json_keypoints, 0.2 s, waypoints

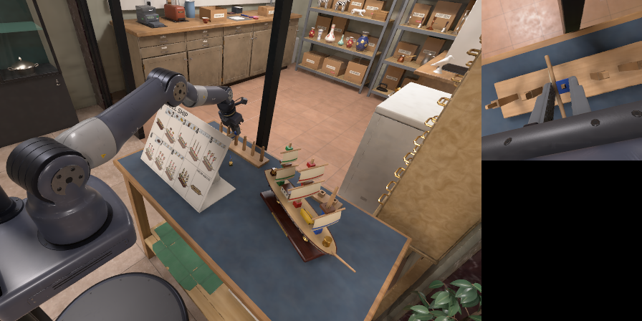R 800 161 858, 40 -4 -91, -1 -100 4, 23. Base. Camera 24 -546 1506, 60 51 -62, 69 -72 8
{"arm": {"points": [751.7, 164.9, 967.8, 800.2, 181.9, 857.2, 799.9, 139.1, 858.8]}, "base": [0.0, 0.0, 0.000]}

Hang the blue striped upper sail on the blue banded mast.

{"arm": {"points": [752.2, 165.0, 977.4, 800.7, 170.5, 867.4, 800.6, 150.5, 868.1]}, "base": [0.1, 0.0, 0.000]}
